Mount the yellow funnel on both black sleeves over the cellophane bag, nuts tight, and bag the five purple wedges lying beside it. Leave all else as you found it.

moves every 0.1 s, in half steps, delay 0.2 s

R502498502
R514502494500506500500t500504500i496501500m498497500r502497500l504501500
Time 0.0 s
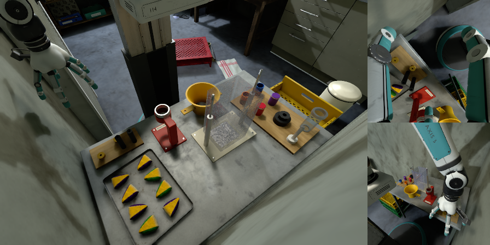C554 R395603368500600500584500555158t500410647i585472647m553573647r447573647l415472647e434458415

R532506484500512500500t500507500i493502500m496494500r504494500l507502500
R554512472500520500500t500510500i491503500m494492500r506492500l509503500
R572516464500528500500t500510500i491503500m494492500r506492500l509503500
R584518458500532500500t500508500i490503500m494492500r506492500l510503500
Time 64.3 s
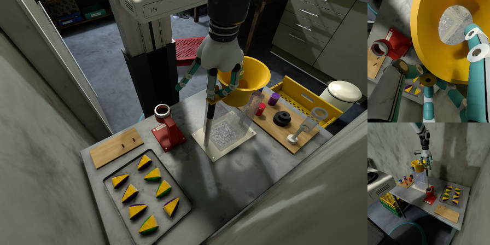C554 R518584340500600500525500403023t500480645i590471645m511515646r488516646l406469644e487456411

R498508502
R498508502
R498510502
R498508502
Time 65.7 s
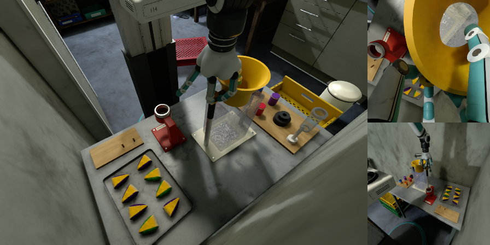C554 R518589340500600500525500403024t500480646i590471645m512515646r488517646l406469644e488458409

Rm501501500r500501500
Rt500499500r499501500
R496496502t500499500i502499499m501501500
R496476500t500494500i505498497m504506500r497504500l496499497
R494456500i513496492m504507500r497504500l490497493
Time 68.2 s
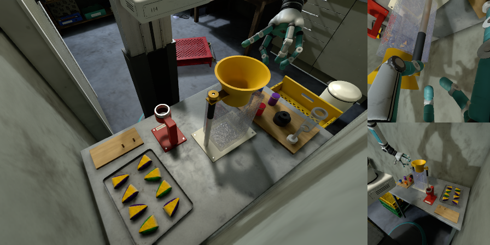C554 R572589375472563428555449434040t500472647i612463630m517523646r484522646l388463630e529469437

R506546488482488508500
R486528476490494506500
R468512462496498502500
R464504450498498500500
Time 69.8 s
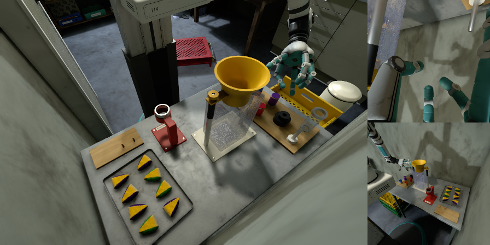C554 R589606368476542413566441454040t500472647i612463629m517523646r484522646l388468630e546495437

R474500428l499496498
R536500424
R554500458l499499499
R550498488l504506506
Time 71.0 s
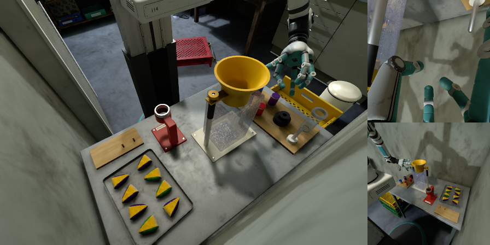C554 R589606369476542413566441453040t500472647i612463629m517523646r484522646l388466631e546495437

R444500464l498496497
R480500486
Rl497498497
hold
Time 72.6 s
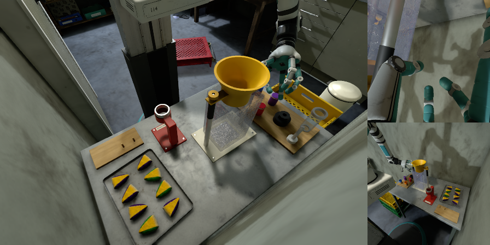C554 R578606361475542413565441453040t500472647i612463629m517523646r484522646l382454620e543492431

R544502506l506510510
R544500514l508512512
R536500524l509514514
R488498544l508512512
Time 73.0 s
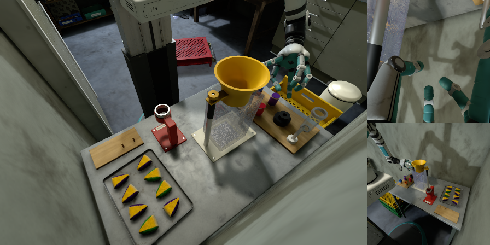C554 R587606364474541412564440453040t500472647i612463629m517523646r484522646l380453618e546496433

R436498558l506507507
R410494520l501500501
R416496464l499497498
R474500426
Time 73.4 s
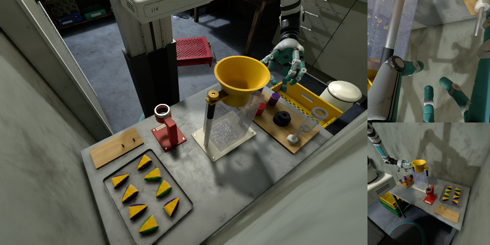C554 R579606372477543412567442454040t500472647i612463629m517523646r484522646l389467632e544490438

R536500424
R554498460
R552496492
R550502502l502511506
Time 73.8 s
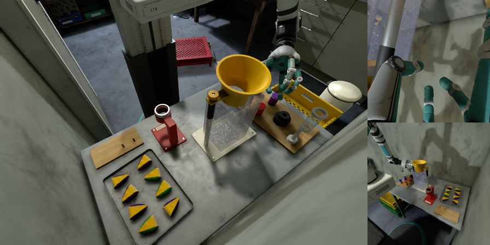C554 R578606361475542413565441453040t500472647i612463629m517523646r484522646l383454621e543491431

R546502506l503512507
R548500516l504513509
R542500524l505515510
R490498542l509514512
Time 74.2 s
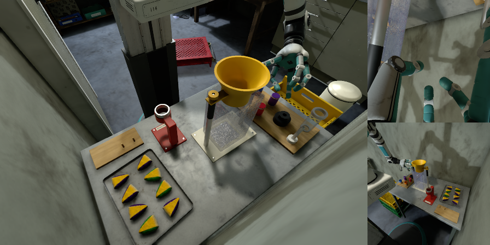C554 R586606364474541412564439453040t500472647i612463629m517523646r484522646l381454619e546496433

R436498558l508506508
R410494520l502498502
R418496466l499495498
R476500428
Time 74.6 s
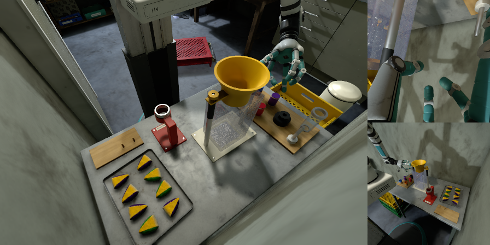C554 R582606373477543412567442454040t500472647i612463629m517523646r484522646l389469632e545492438

R536500424
R554500458l500499500
R552496492l505504506
R552500504l504509508
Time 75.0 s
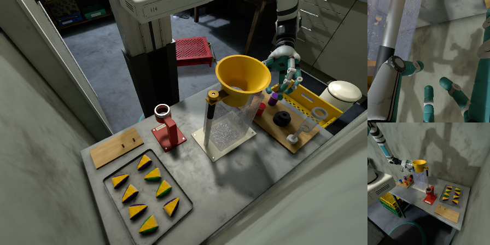C554 R578606361475542413565441453040t500472647i612463629m517523646r484522646l383454621e543491431

R546504506l505510508
R546502514l506513510
R540498526l508515513
R490500542l508514512
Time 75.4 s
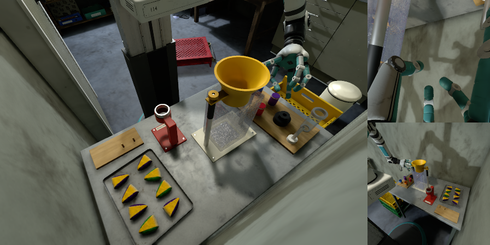C554 R586606364474541412564440453040t500472647i612463629m517523646r484522646l381453619e546496433

R438498556l504507506
R412494520l501499500
R418496466l499496498
R474500428l497496497
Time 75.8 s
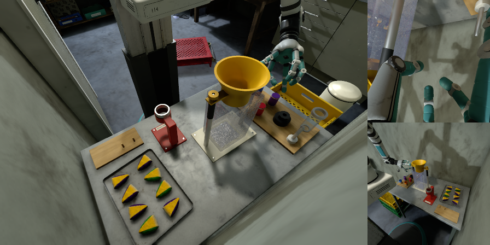C554 R580606372477543412567442454040t500472647i612463629m517523646r484522646l389468632e544490438

R536502424l498498498
R554500458l498499497
R550496490l504505506
R550500504l505509509
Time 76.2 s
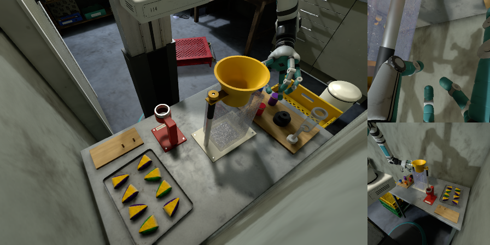C554 R578606361475542413565441453040t500472647i612463629m517523646r484522646l381453619e543492431

R544500508l507511511
R544500516l508513513
R538500524l509515513
R490498544l510514513
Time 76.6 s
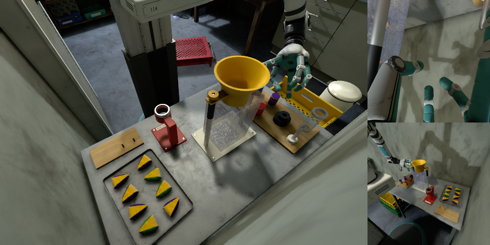C554 R587606364475541412564440453040t500472647i612463629m517523646r484522646l381453619e546496433

R438498558l507509508
R410496520l500499500
R418496464l498496497
R476500426l497495497
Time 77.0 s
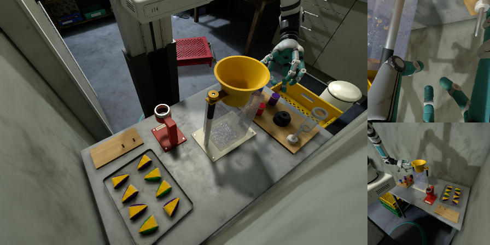C554 R582606373477543412567442454040t500472647i612463629m517523646r484522646l390469633e545493438

R536500424
R552500460l500499500
R550496492l503507505
R554500504l502511507
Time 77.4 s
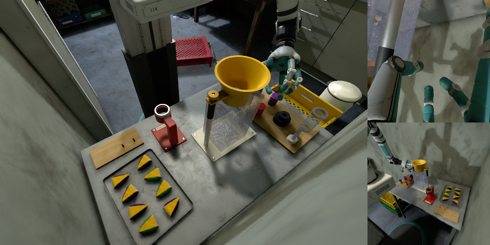C554 R578606360475542413565441453040t500472647i612463629m517523646r484522646l381454620e543492431

R548502508l503512508
R546502514l504514509
R540498524l508516513
R490498544l510515514
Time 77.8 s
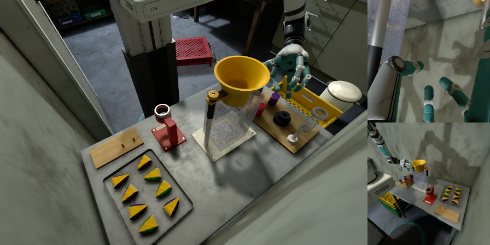C554 R588606365475541412564439453040t500472647i612463629m517523646r484522646l380456620e546497434

R438498558l506505506
R410494520l499496498
R412496472l495493494
R444500464
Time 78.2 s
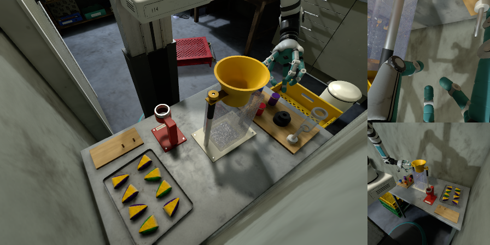C554 R580606372477543412567442454040t500472647i612463629m517523646r484522646l393469635e544490438

R480500484l497497497
R498498500l497498497
Rl498499498
hold
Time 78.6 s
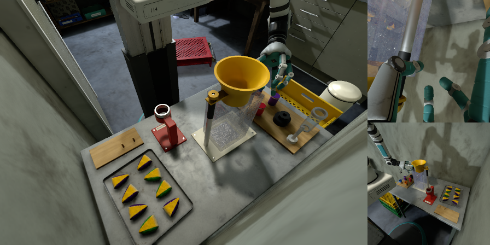C554 R573606367477543413567442454040t500472647i612463629m517523646r484522646l389464631e542488434

hold
R528498464
R556498436
R554500456
